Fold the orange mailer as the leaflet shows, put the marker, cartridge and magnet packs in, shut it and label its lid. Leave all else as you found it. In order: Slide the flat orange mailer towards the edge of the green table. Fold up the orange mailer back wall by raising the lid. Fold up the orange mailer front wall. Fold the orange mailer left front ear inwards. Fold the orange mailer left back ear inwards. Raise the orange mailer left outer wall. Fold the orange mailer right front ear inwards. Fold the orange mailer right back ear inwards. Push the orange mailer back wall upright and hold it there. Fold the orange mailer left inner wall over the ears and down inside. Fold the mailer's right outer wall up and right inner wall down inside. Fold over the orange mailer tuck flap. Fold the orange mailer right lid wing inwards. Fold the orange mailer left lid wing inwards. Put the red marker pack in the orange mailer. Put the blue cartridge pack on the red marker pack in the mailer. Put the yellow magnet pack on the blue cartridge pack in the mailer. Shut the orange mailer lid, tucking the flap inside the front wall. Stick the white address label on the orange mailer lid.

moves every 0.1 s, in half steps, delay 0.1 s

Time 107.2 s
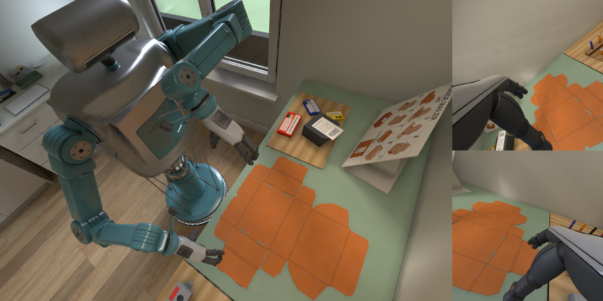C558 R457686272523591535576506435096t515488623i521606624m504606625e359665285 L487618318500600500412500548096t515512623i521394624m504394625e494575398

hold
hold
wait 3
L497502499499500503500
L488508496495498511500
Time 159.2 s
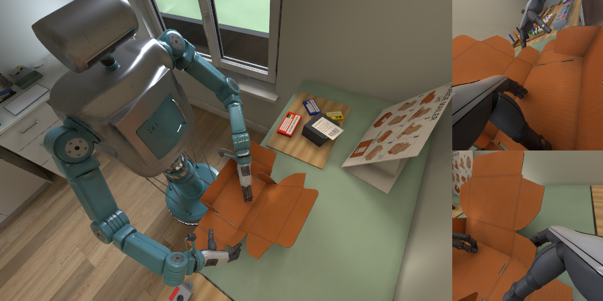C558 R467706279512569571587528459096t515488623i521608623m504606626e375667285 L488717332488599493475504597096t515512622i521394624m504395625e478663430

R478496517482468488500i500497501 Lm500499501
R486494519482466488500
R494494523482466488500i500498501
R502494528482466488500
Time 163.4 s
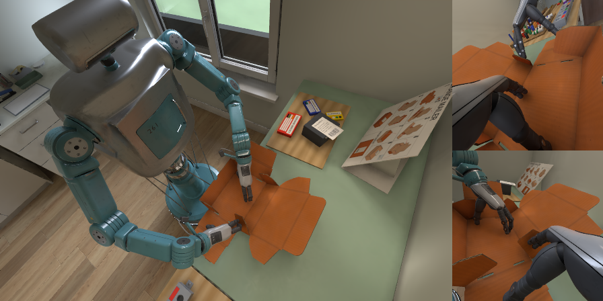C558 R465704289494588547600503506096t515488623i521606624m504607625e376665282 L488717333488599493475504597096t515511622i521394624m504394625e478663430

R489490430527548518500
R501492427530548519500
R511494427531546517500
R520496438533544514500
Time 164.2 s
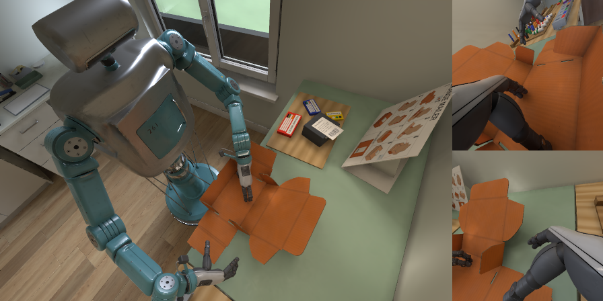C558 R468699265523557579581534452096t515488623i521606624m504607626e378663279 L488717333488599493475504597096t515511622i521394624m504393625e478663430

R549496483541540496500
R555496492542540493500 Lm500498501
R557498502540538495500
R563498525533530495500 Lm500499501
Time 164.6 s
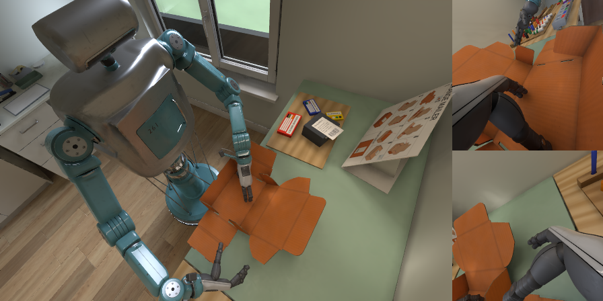C558 R479697262548530582567548443096t515488623i521606624m504607626e385665283 L488717333488599493475504597096t515511622i521394624m504392625e478663430

R562498545524522496500
R541492564512512497500 Lm500500501
R512486571
R480486570496498498500 Lt500496501
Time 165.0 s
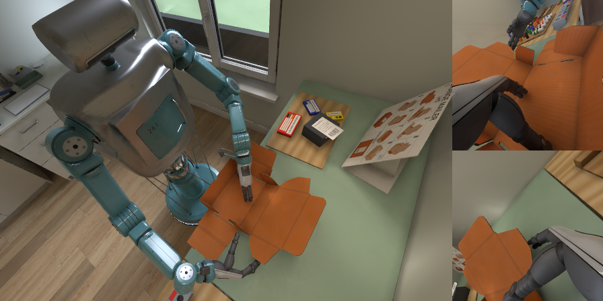C558 R491695270562514577559557442096t515488623i521606624m504607626e389669291 L488717333488599493475504597096t516511622i521394624m504392625e478663430

R457492561492492496500
R452510554487486492500 Lm500501500
R456530549480480489500
R460542544473472485500
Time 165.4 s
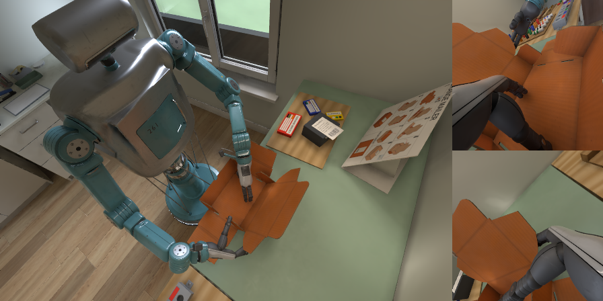C558 R484693283559516579563551442096t515488623i521606624m504607626e378674298 L488717332488599493475504597096t516511622i521394624m504392625e478663430

R464544536468466481500
R471540522464464479500
R480532509463462477500 Lm500502501
R484526501461462475500
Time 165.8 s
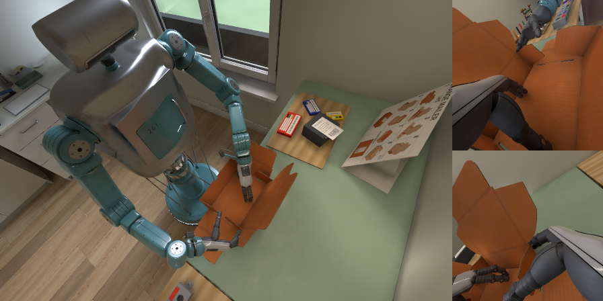C558 R476702291544528585581529449096t515488623i521606624m504607626e373674300 L488717332488599493475504597096t516511622i521394624m504392625e478663430

R487524499460462477500 Lt499496500
R491524494461462478500
R493522490461462478500i500498501 Lm500503502
R495522489461464475500
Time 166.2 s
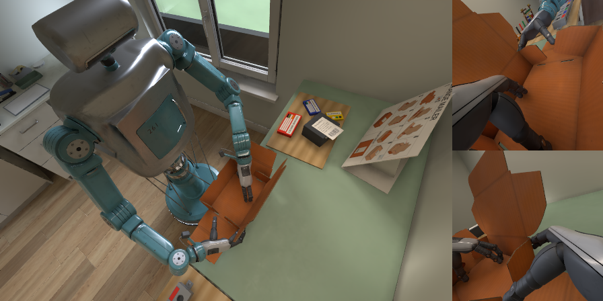C558 R472708291527547584595502469096t515488623i521607624m504607626e378672295 L488717332488599493475504597096t515511622i521394624m504392625e478663430

R495520489463466477500i500497501
R497520492473478478500
R499520496484490480500 Lm500504501
R500520500492498481500 Lm500505501
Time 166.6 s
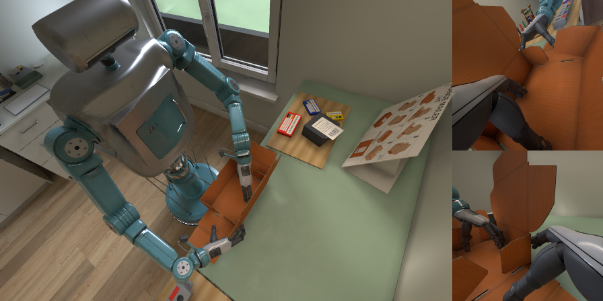C558 R471712289519563575598480492096t515488623i521606624m504607626e383670292 L488717333488599493475504597096t515511622i521394624m504392625e478663430

R500518500493498483500
R499518503495498489500
R499516506498500494500t492501500
Rt489501500 Lm500506502
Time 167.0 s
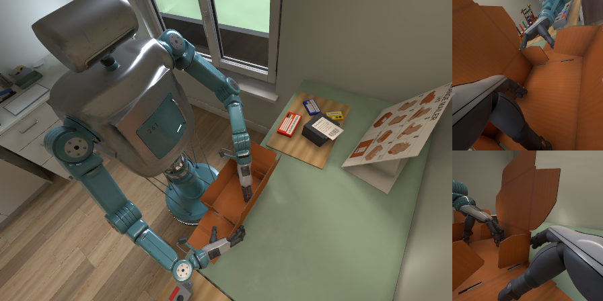C558 R471714288524565573595469496096t524487623i521605624m504607626e384670292 L488717333488599493475504597096t515511622i521394624m504392625e478663430

Rt488501500
Rt486501500
Rt484502499i501499500 Lm500507502
Rt483502499
Rt482502499
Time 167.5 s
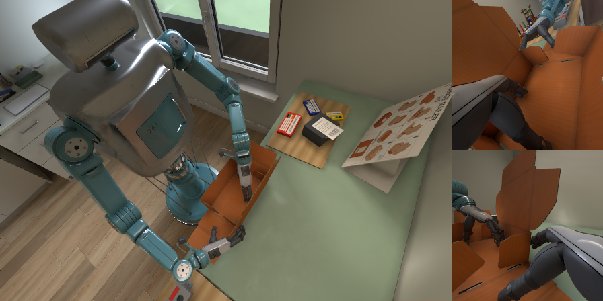C558 R471714288524564573595470496096t523487623i521605624m504607626e384670292 L488717333488599493475504597096t515512622i521394624m504392625e478663430

Rt481503499
hold
Rt481503499i501499500 Lm501508501
Rt478503499i501498501
Rt477504498i501496501
Rt479503498 Lm501509502
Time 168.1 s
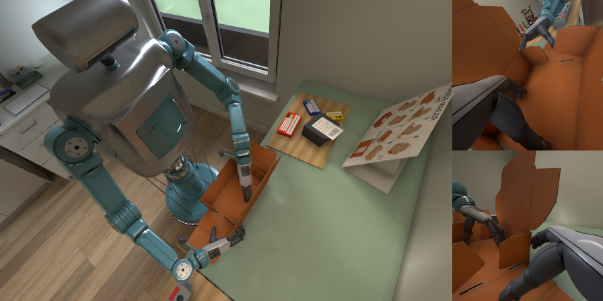C558 R471714288524564573595471495096t522487623i521604624m504607626e384671292 L488717333488599493475504597096t515512622i521394624m504392625e478663430

Rt476504498i501495501 Lt499496501
Rt476504498i501493502
Rt478504498i501492502
Rt477504498i500492502 Lm500509502
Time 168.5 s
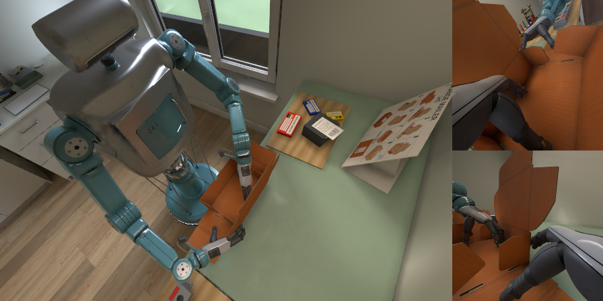C558 R471714288524564573595471494096t520487623i521601625m504607626e384671293 L488717332488599493475504597096t515512622i521394624m504393625e478663430

Ri500492502
Rt478505499i500492502 Lm500510502
hold
Ri499495501 Lm501510502
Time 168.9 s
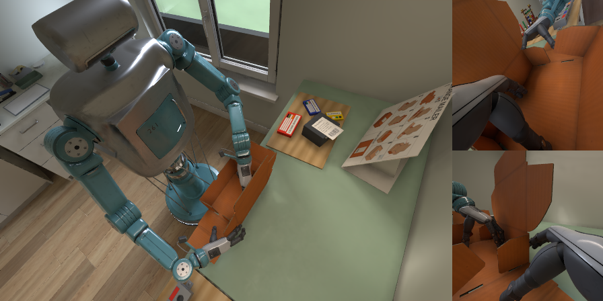C558 R471713288524564573595471494096t520486623i522598626m504607626e384671293 L488717332488599493475504597096t515512622i521394624m504393625e478663430

L497504507
Rt478506499i499497501 L498464504
Rt477506499 L499426506497492502500t500500501
Ri500498500 L499406513487474502500t500503500m500497499
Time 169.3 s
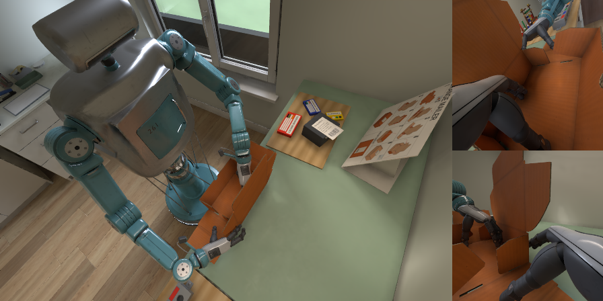C558 R471714288524564573595471495096t520486623i521597627m504607626e383671293 L487714333488599494475503597096t515508623i521394624m505400627e479663431

Ri500498500 L498422528480460499500m499493498
Rt476506499i500499500 L498440536474450498500t501502500m499492498
Rt475507499 L497458538473446499500
Rt474507498i500499500 L497468538472444498500m500498500
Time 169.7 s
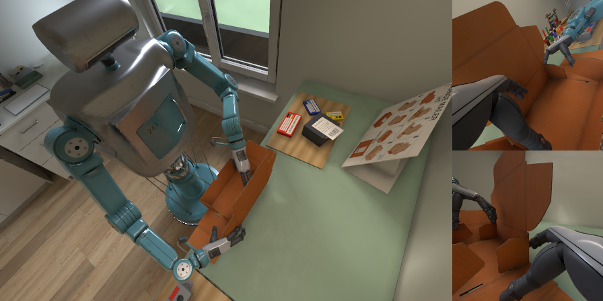C558 R471714288524564573596471495096t520487623i521597626m504607626e383671293 L487697337492597478452516586096t515511623i521394624m504396625e474666441

Ri501499500 L497472541472444498500
Rt474507498 L497476541470444499500
Rt472508497i501498500 L499480544472444498500
Rt471509497i501499500 L499482549472442498500
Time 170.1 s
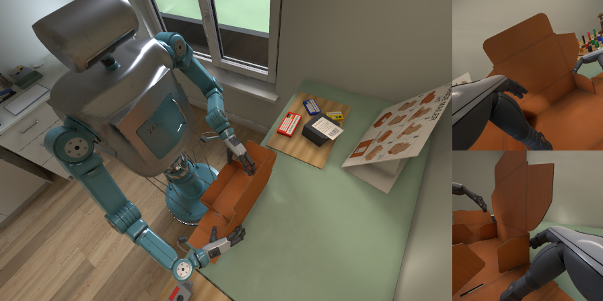C558 R471714288523564573596471495096t519487623i520598626m504607626e383671293 L486690345506590457423531555096t515512623i521394624m504394625e453673450

Rt470509497 L502486557472444498500e371508513
Rt471509497i501498501 L510492568473446496500e379496517
L519500581476454497500e403484528
Ri501497501 L529512589484468498500e441476548
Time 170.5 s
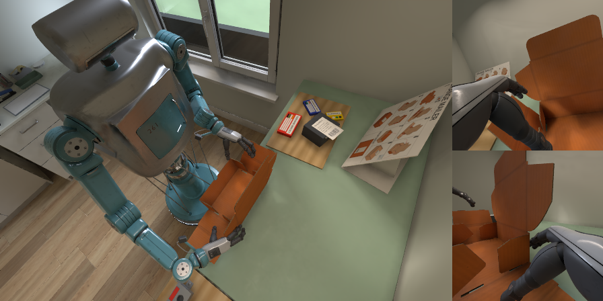C558 R471713288523564573596472494096t519487623i520599626m504607626e383671293 L488686357527580446409540513096t515512623i521394624m504394625e427675454

Ri501496501 L538522591493482500500e479470565
L542528590e503466575
L540536584e510464571
L538550573e503470554
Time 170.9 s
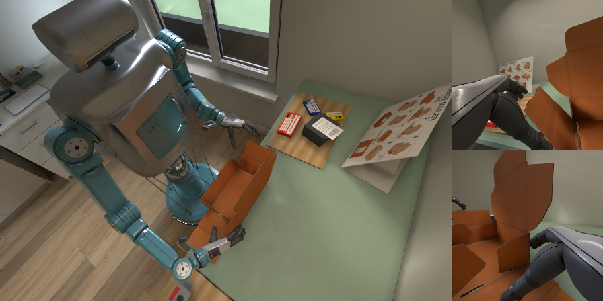C558 R471713288523564573596472494096t519487623i521598626m504607626e383671293 L495689377536575445409541496096t516512623i521394624m504394625e421669466

L527564540e490490514
Rt472510497 L507574488e478518464
L486564451e469530437
L470532438e468526439
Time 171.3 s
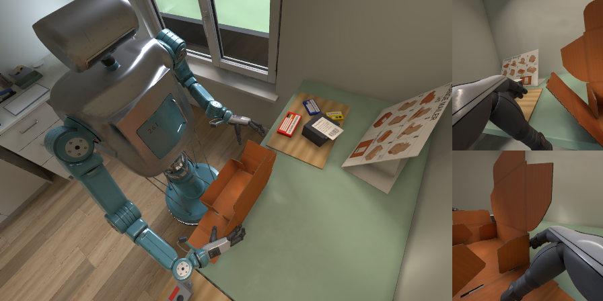C558 R471713288523564573596472494096t519487623i521598626m504607626e383671293 L500702385536575445409541496096t515512623i521394624m504394625e419667470

Ri501498500 L464504440e472516451
Rt473509498 L463494443e475512456
Rt474509498i501497501 L465490442e486510461
Ri501495501 L469488441e507512471
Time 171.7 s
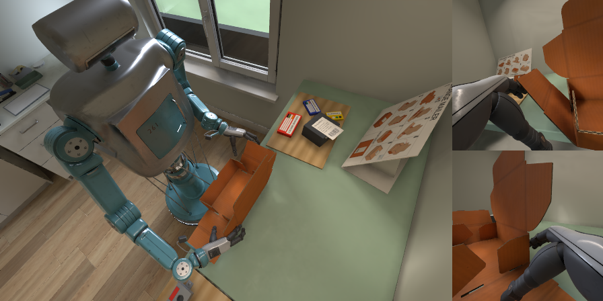C558 R471713288523564573596472494096t519487623i521598626m504607626e383671293 L493705373536575445409541496096t516512623i521394624m504394625e413671459

L483482444e534516479
Rt473509498i501497501 L507474449502502499500e549518479
Rt473510498i501496501 L520470458504506492500e541516479
Ri501497501 L512476465510512483500e527508486
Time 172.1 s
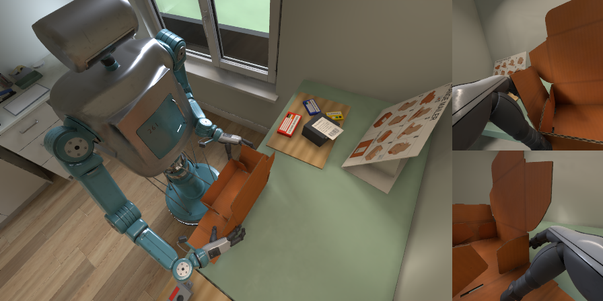C558 R471714288523564573596472494096t519487623i521597626m504607626e383671293 L489701362537575445409541496096t515512623i521394624m504394625e418674453

Ri500498500 L498482472515516475500e519504496
Rt472510498i500499500 L493486478516518474500e511500502
L491490480518520476500e507500503
Rt472510497i500498500 L493494478519524478500
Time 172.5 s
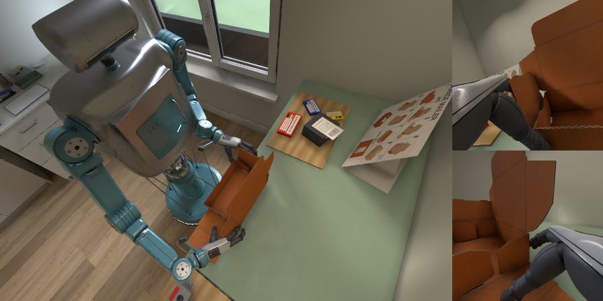C558 R471713288524564573596471494096t519487623i521597626m504607626e383671293 L490697356543574448417555510096t514513622i521394624m504394625e423676452

L491496477516526482500t503498501
Rt471510497i500497501 L493498476517530489500
Rt471510497i501497501 L495502475517532496500
Ri501496501 L496506473518532505500t502497501
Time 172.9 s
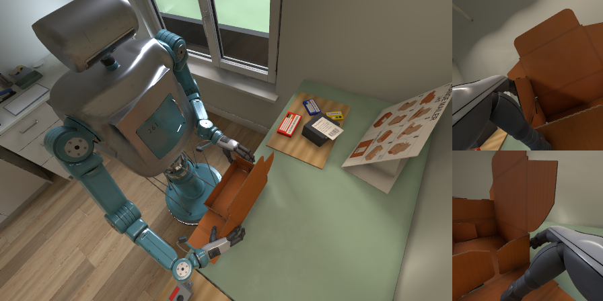C558 R471713288523564573596472494096t519487623i520597626m504607626e383671293 L488695352543575450429562532096t515514623i520394624m504394625e429675454

Ri501498500 L498508472518530512500
Rt472510497 L499512474518528516500i503501500
Ri501497501 L500514476522524519500
Rt473510497i501496501 L501516477525520522500i503502501
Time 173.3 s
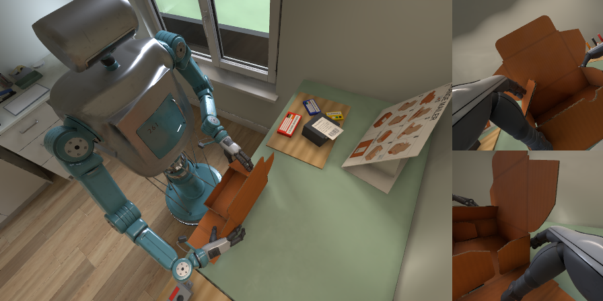C558 R471713288524564573596472494096t518487623i520597626m504607626e383671293 L487697348528583452435553554096t516513623i520394623m504394625e446673456

Rt474510498 L503514479529518524500i502503501
Ri501497501 L505510482529516524500t500497501i502505502
Rt475510498i501498500 L505504487530512523500i501506502
Ri501497501 L504500492532510522500i500506501
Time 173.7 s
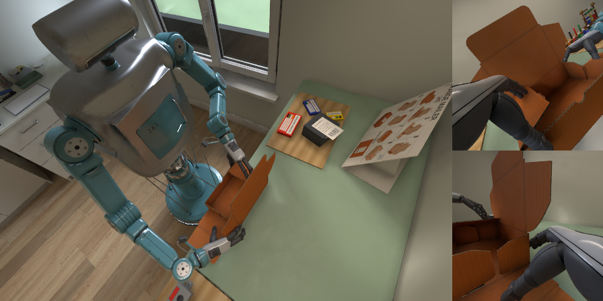C558 R471713288523564573596472494096t519487623i521597626m504607626e383671293 L486699345509594466436532570096t517513623i522396624m504394625e463669451

Ri501498500 L504498495528510517500t499498500i500505501e553478464
Rt476509499 Li499496499
Rt477509499 Li499495499
Rt476509499 L502502499i499494499
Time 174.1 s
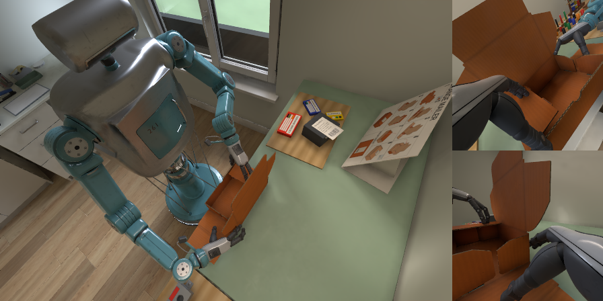C558 R471714288523564573596472494096t519487623i521598626m504607626e383671293 L486699344497598482439512578096t516511623i522401626m504393625e473666444

L502502499501500502500i499496499
Ri500497501 Lt499498500
hold
Ri500496501 Lt499497500i500499500m501502501
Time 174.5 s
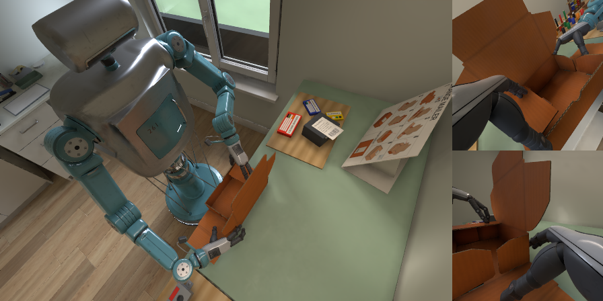C558 R471714288523564573596471495096t520488623i521598626m504607626e383671293 L486699344497598483439512578096t516511623i521395624m504393625e473666444

Rt475509498i500495501 L503500498508502504500
Rt474509498 L505494497520504511500t499498500
Rt474509498i500495501 L505492497523506513500
Rt472510497 L502496499516504509500t499500500m500503500
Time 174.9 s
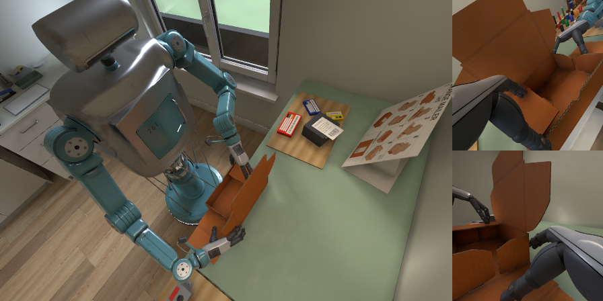C558 R471713288523564573596471495096t519487623i521597626m504607626e383671293 L487698345494599488439505579096t516508623i521394624m505392625e475665442

Rt471510497 L500502500t500503500
Rt472510498 Lt500504500
Rt473510498 Lm499503501
hold
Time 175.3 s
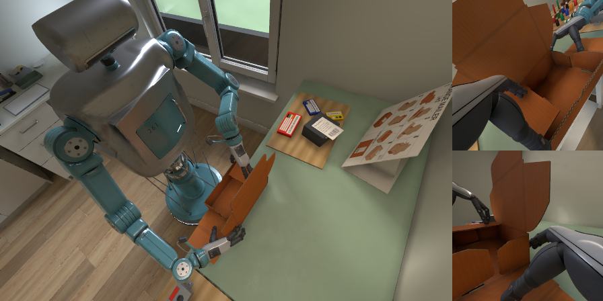C558 R471713288523564573596472494096t519487623i521597626m504607626e383671293 L486697345490599495441498580096t515511623i521394624m505393625e477663439

Lm499503501
hold
Ri501496501
hold
Rt472510498i500497501 Lm499504500
Ri500498500
Rt471510497
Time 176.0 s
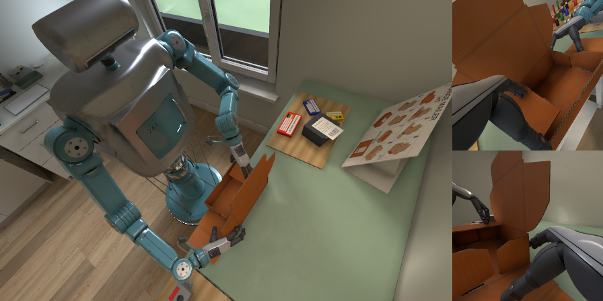C558 R471713288523564573596472494096t519487623i521597627m504607626e383671293 L486697345490599495441498580096t515512623i521394624m504394625e477663439

Ri501499500
Ri501497501 Lm500502501
Rt471511497i501496501 Lm500501501
Ri501497501
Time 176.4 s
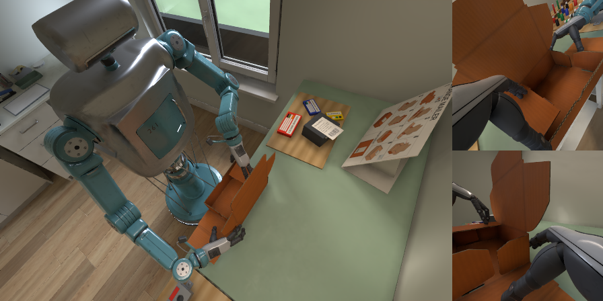C558 R471713288523564573596472494096t518487623i521598626m504607626e383671293 L486697345490599495441498580096t515512623i521394624m504395625e477663439

Ri501498500
hold
Ri501499500
Lm499500500
Ri500498501
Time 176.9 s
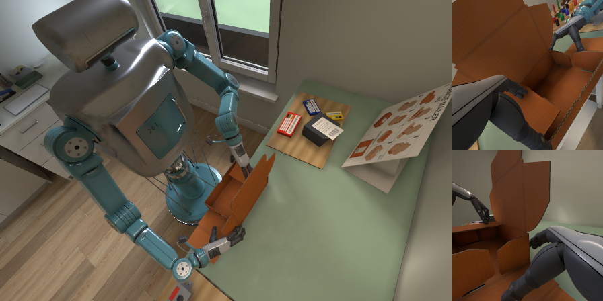C558 R471713288523564573596472494096t518488623i521598626m504607626e383671293 L486697345490599495441498580096t515512623i521394624m504395626e477663439

hold
Ri500497501
Lm500499500
Rt472510497
Ri501498500
hold
Ri501499500 Lm500499500
hold
Rt473510497
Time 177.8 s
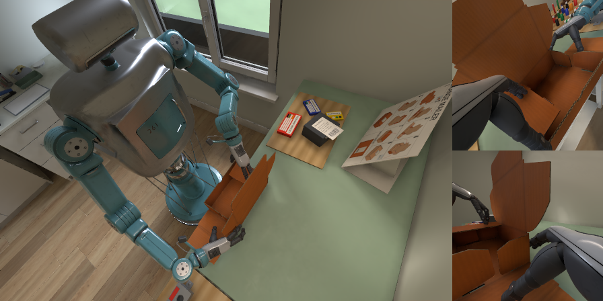C558 R471713288523564573596472494096t518488623i521599626m504607626e383671293 L486697345490599495441498580096t515512623i521394624m504394625e477663439

Lm500498500
Ri501498500
hold
Rt474509498i501497501
hold
Rt475509498i501496501
Ri500495501
L503502498503504501500t500492501i500507501m500503499
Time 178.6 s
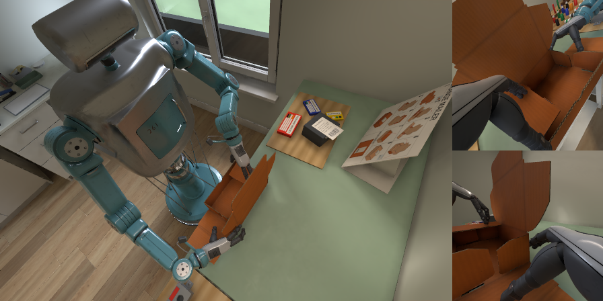C558 R471714288523564573596472494096t519487623i521598626m504607626e383671293 L486697345490599495440498580096t515512623i521394624m504394625e477663439

Ri500495501 L513500498509522496500t500490502i500513502m500509500
Rt474509498 L522498500517538493500t500491501i500513501m500512500
L524498500520546491500t500493501i500505500m500513501
L524500500518548488500t500495500i500503499m500506500
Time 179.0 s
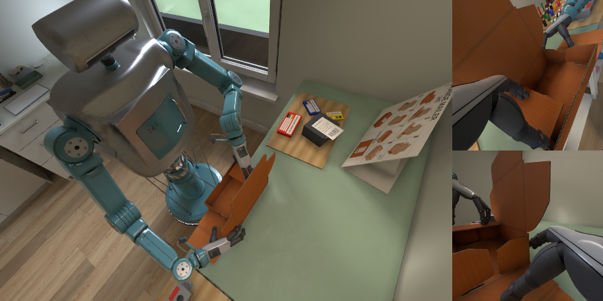C558 R471713288523564573596472494096t519487623i521597626m504607626e383671293 L489697345494600504456494590082t515502624i521408626m504402625e481660437

L522504500514548485500t500496500m500505500
L520504501512546482500t500496500i500502500m500501500
L519506499508546480500t500488500i500508500m500505500
Rt474510498 L519510499503546479500t500499500i500501500m500502500
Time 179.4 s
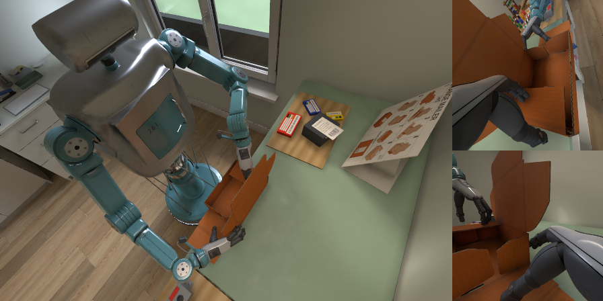C558 R471713288523564573596471494096t519487623i521597626m504607626e383671293 L494697346510599513488488599073t515497625i521409625m504408625e488654435

L519514499498546479500t500502500
L519518499494546480500
L519522499490546482500i500498500
L521526498487548485500i500499501
